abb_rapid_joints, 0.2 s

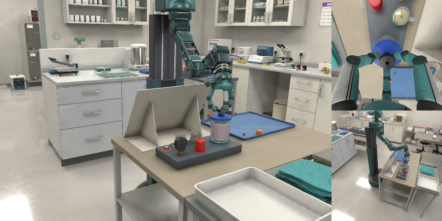R joints 7 47 72 -8 -80 -169, 663 -84 186, 0 0 -100, -94 33 0, 40, tips 0 -28 153, 25 14 152, -25 14 152. Torso joints 740. Base. Camera 1678 -803 508, -88 40 -26, 41 91 1
MoveAbsJ [6.7,47.1,72.4,-8.3,-80.1,-168.8], vmax, fine, tool0;
g_MoveTo 40.4;
Set_thumb [0.0,-27.9,152.6];
Set_index [24.8,14.3,152.3];
Set_middle [-25.0,14.5,152.5];
Set_torso [739.8];
Set_base [0.0,0.0,0.0];

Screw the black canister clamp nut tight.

MoveAbsJ [5.5,47.9,70.5,-14.8,-81.2,-159.5], vmax, fine, tool0;
g_MoveTo 20.1;
Set_thumb [0.0,-22.9,152.6];
Set_index [20.0,12.0,152.3];
Set_middle [-20.3,12.1,152.5];
